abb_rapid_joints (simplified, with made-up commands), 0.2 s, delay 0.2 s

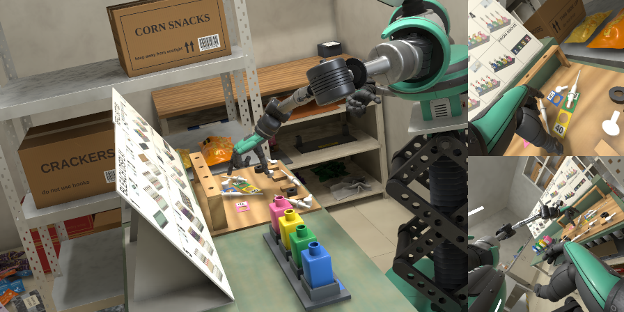R joints -27 12 -2 139 95 -79 15, 197 -5 183, -59 80 -1, 81 59 -1, 51, tips 15 14 124, 24 80 126, 6 80 125, -10 40 66, -21 39 60. L joints 107 61 -121 114 38 -58 89, 539 259 73, 10 3 -100, -97 -24 -10, 70, tips 15 11 123, 15 -104 124, 6 -43 74, -10 -40 66, -21 -39 59. Torso joints 254. Base. Camera -63 1716 707, 38 -86 -34, -93 -34 -17
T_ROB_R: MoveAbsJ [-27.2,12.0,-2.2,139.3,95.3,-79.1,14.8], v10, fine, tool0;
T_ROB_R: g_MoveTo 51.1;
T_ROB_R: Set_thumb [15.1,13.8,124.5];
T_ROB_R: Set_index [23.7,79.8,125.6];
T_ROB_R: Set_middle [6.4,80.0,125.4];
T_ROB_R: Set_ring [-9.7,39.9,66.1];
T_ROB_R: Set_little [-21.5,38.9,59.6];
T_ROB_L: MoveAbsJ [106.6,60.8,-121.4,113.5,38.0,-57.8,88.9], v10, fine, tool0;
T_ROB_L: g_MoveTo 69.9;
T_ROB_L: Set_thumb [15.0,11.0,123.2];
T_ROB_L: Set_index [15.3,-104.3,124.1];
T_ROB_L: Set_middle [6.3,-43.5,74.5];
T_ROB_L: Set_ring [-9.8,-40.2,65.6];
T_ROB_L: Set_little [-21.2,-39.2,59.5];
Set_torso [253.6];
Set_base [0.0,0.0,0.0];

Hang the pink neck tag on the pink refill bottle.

T_ROB_R: MoveAbsJ [-27.2,12.0,-2.2,139.3,95.3,-79.1,14.7], v10, fine, tool0;
T_ROB_R: g_MoveTo 51.0;
T_ROB_R: Set_thumb [15.4,13.4,124.5];
T_ROB_R: Set_index [23.7,80.0,125.6];
T_ROB_R: Set_middle [5.9,79.4,125.4];
T_ROB_R: Set_ring [-9.7,40.0,66.1];
T_ROB_R: Set_little [-21.4,39.2,59.8];
T_ROB_L: MoveAbsJ [105.4,63.4,-121.4,110.9,40.1,-57.2,87.6], v150, fine, tool0;
T_ROB_L: g_MoveTo 40.1;
T_ROB_L: Set_thumb [15.1,-9.7,115.7];
T_ROB_L: Set_index [14.8,-81.8,112.2];
T_ROB_L: Set_middle [6.3,-43.5,74.6];
T_ROB_L: Set_ring [-9.9,-39.9,65.3];
T_ROB_L: Set_little [-21.1,-38.4,58.7];
